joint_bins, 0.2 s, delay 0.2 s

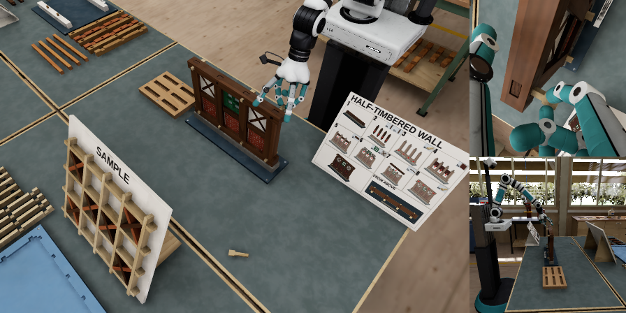R joints -5 15 119 4 26 -144, 591 58 299, 34 6 -94, -78 57 -25, 69, tips 0 -94 145, 11 -5 144, -13 -16 94, -9 9 145, -103 -33 136. Torso joints 794. Base. Camera 1220 441 1007, -43 -41 -81, -68 73 -1

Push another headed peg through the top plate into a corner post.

128 131 124 128 129 128 88 128 128 128 128 128 128 128 128 128 128 128 128 128 128 128 128 128 128 128
